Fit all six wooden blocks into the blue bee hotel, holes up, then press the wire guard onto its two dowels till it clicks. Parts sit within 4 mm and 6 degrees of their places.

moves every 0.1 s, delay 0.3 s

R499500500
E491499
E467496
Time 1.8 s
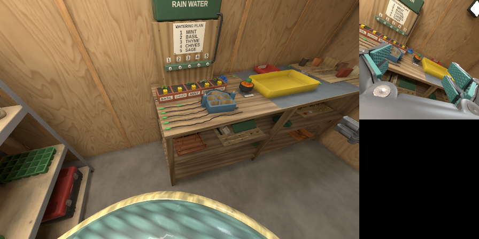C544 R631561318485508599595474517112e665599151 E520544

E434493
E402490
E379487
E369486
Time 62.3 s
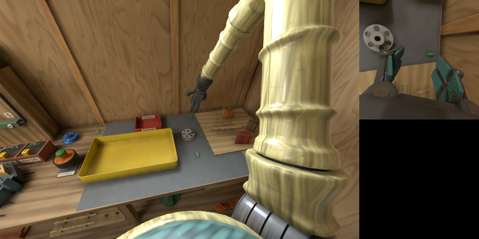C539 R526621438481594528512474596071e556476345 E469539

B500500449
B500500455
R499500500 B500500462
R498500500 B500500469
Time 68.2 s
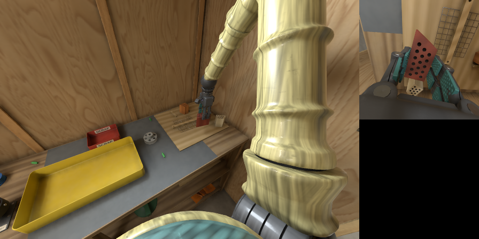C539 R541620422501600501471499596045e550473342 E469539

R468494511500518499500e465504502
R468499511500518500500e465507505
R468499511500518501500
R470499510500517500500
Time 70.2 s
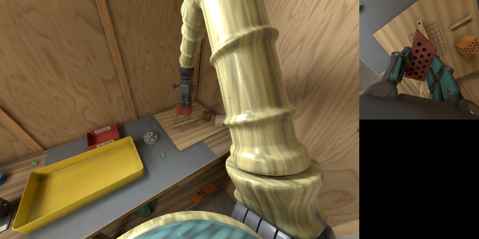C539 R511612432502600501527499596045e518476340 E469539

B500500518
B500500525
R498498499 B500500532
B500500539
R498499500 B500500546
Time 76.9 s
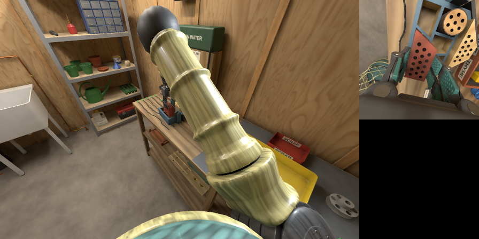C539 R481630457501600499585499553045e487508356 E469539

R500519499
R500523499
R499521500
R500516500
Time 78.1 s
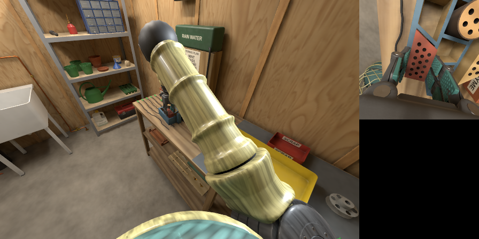C539 R480645456501600500584499554045e486515360 E469539

R501462498
R505455497500498500516
R519462490500494500500
R534475483499491500500
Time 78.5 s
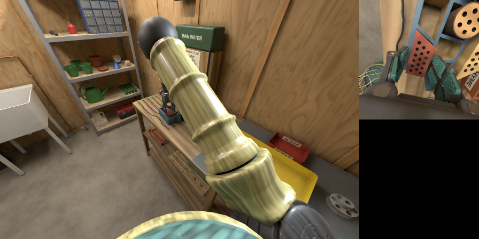C539 R480640456500600501584499554055e486512358 E469539

R545488479499488500500
R548497478499487500500e537473496
R549500477499486500500e539475497
R549500477500486500500e538477496
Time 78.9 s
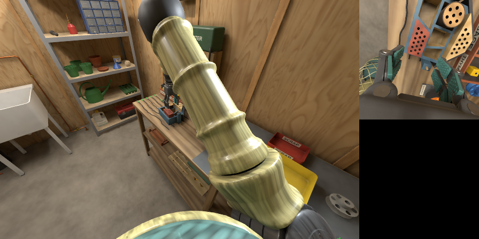C539 R491623452500600501579499562071e495496351 E469539

R548500477500487500500
R545500477499487500500
R537500481499489500500
R527500487500493500500
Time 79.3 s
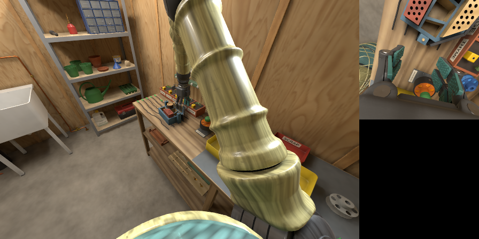C539 R512624442500600501564499577071e513486350 E469539

R514499493500496499500
hold
hold
R499500500
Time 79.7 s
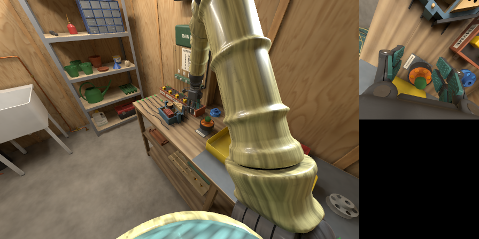C539 R527624435499600501553500585071e523482348 E469539

hold
B500500497
B500500490
B500500482
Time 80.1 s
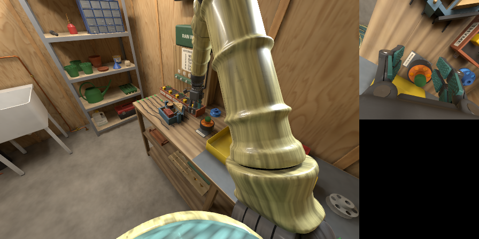C539 R527624435500600501552499585071e522482348 E469539

B500500475
R502500499 B500500468
B500500461
B500500454
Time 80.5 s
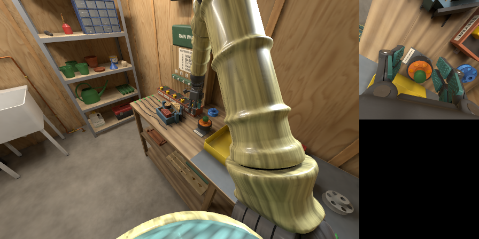C539 R527623435501600500552499585071e524482348 E469539

R501499500 B500500448
B500500443
B500500438
R500499499 B500500432
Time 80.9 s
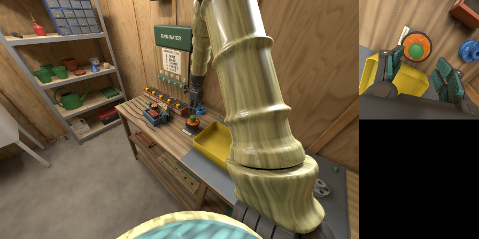C539 R528624434501600500552499585071e522482348 E469539

B500500428
R501499499500501500500 B500500425
B500500422
R500500499500500500500 B500500419
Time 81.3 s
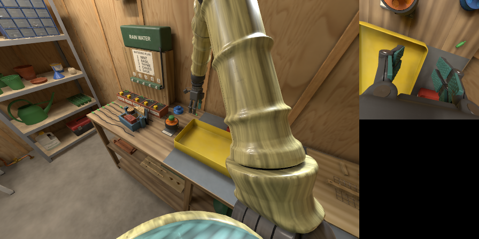C539 R528623435500600500552499585071e526482348 E469539

B500500418
B500500417
B500500416
B500500416
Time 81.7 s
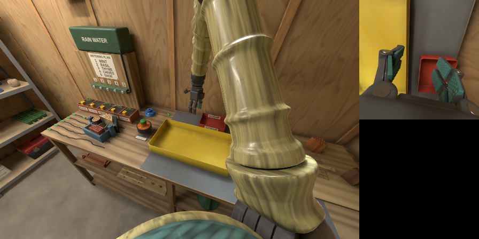C539 R528624434500600500553500585071e523482348 E469539

B500500418
B500500419
B500500421
B500500424
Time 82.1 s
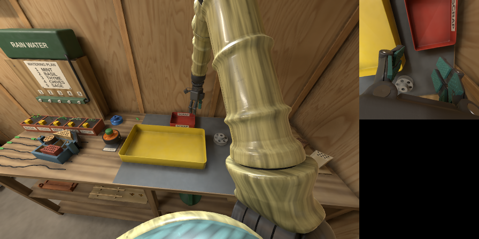C539 R528624434500600500553500585071e527482348 E469539

B500500428
B500500432
B500500437
R498499500 B500500442
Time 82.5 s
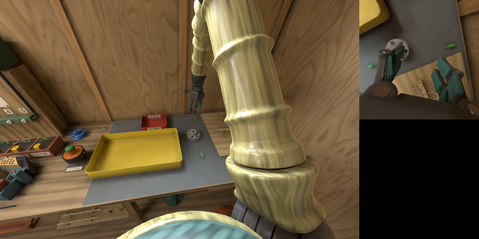C539 R528624434500600500553500585071e523482348 E469539

B500500448
B500500454
B500500460
B500500467
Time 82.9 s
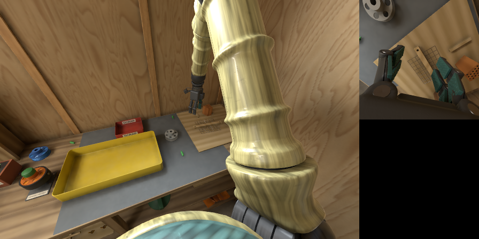C539 R528624435500600500553500585071e525482348 E469539

R498500499 B500500474
B500500481
B500500489
R498499500
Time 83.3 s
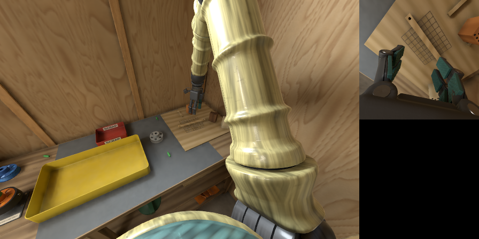C539 R528624435500600500553500585071e522482348 E469539

hold
hold
hold
hold
